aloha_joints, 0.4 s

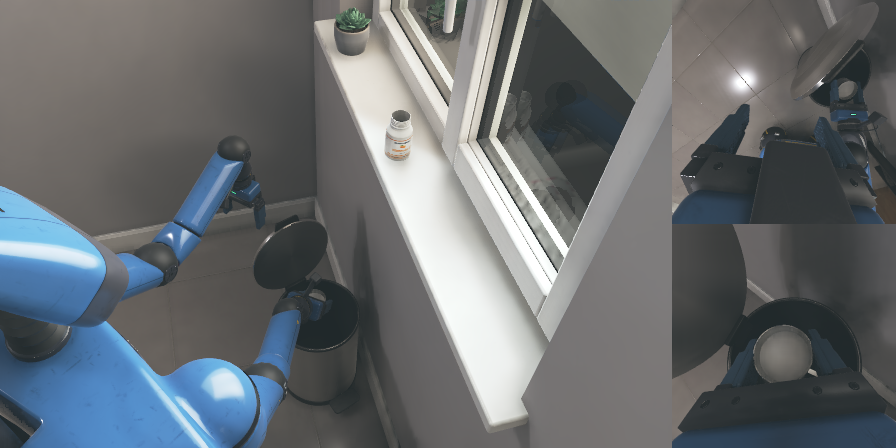R joints -24 32 35 -29 -27 -141, 697 9 415, 70 8 -71, 11 -99 0, 66. L joints 0 48 65 0 -113 0, 682 216 672, 0 0 -100, 0 -100 0, 94. Torso joints 353. Camera -145 -536 1894, 57 33 -75, 51 -86 1
[0.000, 0.846, 1.132, 0.000, -1.979, -0.001, 1.00, -0.423, 0.566, 0.608, -0.504, -0.463, -2.461, 0.70, 0.353]

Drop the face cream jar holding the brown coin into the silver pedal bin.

[0.000, 0.849, 1.134, 0.000, -1.984, -0.001, 1.00, -0.423, 0.560, 0.626, -0.492, -0.473, -2.474, 0.60, 0.346]
